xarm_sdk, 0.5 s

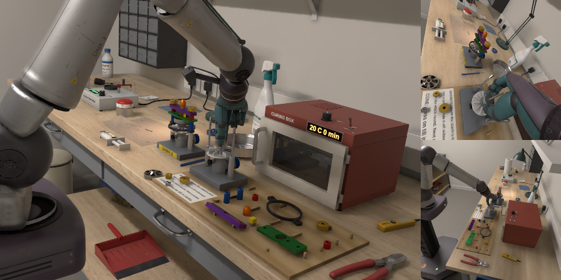R 571 117 119, -2 3 -100, 65 76 1, 18, tips 15 29 124, 23 63 125, 6 62 125, -10 43 56, -22 42 51. Base. Camera -97 -702 456, 58 75 -31, 80 -59 7
arm.set_servo_cartesian([570.7, 116.5, 119.4, 179.3, -2.0, 139.7])
arm.set_gripper_position(162)
arm.move_thumb(15.4, 29.0, 123.7)
arm.move_index(23.3, 63.1, 125.2)
arm.move_middle(6.5, 61.6, 124.9)
arm.move_ring(-10.5, 42.6, 55.9)
arm.move_little(-21.9, 41.5, 51.0)
base.move(0.0, 0.0, 0.0)

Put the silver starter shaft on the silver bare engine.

arm.set_servo_cartesian([571.6, 117.4, 111.9, 179.3, -2.0, 139.7])
arm.set_gripper_position(29)
arm.move_thumb(15.5, 39.4, 120.8)
arm.move_index(22.3, 57.5, 123.0)
arm.move_middle(6.3, 56.6, 122.8)
arm.move_ring(-10.7, 42.6, 55.7)
arm.move_little(-21.3, 40.8, 51.2)
base.move(0.0, -0.1, 0.0)
